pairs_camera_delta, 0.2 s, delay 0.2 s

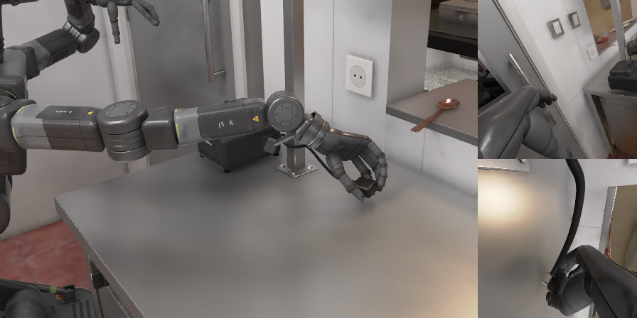R 245 60 1078, 45 86 -24, 76 -23 61, 29, tips 14 23 124, 21 63 125, 4 70 125, -12 62 122, -28 64 109. L -285 -355 1547, 42 89 16, -91 40 14, 96, tips 15 12 123, 21 -106 124, 4 -106 125, -13 -107 122, -28 -104 102. Camera 1448, -6 -90 -43

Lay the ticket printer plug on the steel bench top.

R: position x=-30 y=-17 z=+34 rotation rx=-0.8 ry=-16.4 rz=+6.0 grip=-15 thumb thumb_x=+1 thumb_y=+23 thumb_z=-7 index index_x=-1 index_y=-13 index_z=-4 middle middle_x=+0 middle_y=-10 middle_z=-3 ring ring_x=+0 ring_y=-1 ring_z=+0 little little_x=+0 little_y=+0 little_z=+0 | L: position x=+0 y=+0 z=+1
